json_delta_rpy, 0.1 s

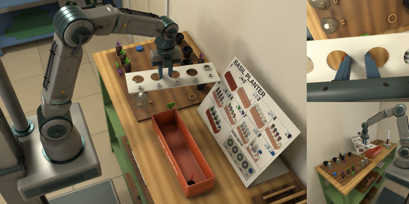R 513 68 225, 0 0 -100, 98 -19 0, 26. Base. Camera 106 -893 1174, 24 64 -73, 93 -36 -1

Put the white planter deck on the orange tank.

{"arm": {"position": {"x": -1.4, "y": -11.2, "z": -0.5}, "rotation": {"roll": -0.1, "pitch": -0.1, "yaw": -4.0}, "grip": 0.16}}
